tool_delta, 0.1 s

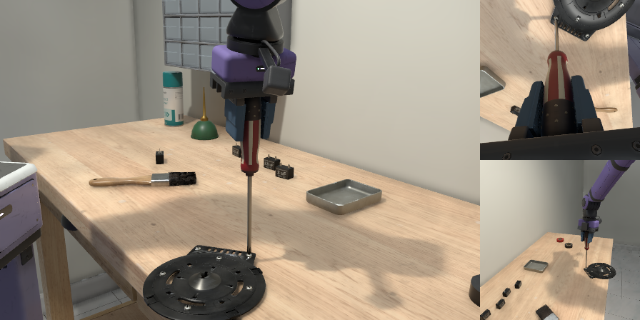R 11 133 589, -7 98 17, -92 0 -40, 27. Camera 331, 0 29 96, 100 -1 0

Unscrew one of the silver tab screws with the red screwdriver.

R500503502491500447490
